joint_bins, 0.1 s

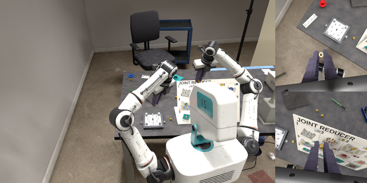R joints 133 30 -82 70 103 -115 48, 488 -210 315, 34 -2 -94, -7 -100 -1, 13. L joints 163 23 -107 87 135 -108 82, 345 130 325, 31 14 -94, 40 -92 -1, 12. Torso joints 209. Base. Camera -445 402 990, 80 -18 -57, -26 -96 -6

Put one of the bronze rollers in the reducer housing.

128 128 128 128 128 128 128 0 128 128 128 128 128 128 128 0 128 130 128 118
